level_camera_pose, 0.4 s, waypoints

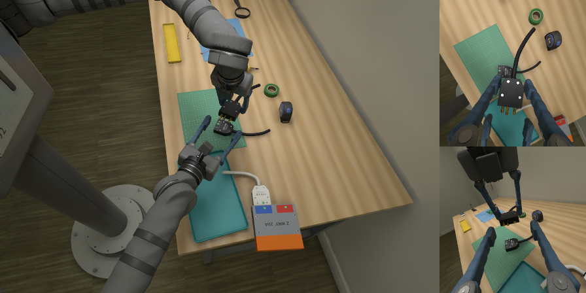R 30 580 399, 44 18 88, 89 7 -46, 83. L 65 573 490, 12 96 27, 91 0 -42, 54. Camera 1561, 4 86 51, 100 -4 0
R508645350544518588589507454083 L516643373512596527591500458054

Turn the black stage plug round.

R512646363543513589590501457083 L516643373512596527591500458044
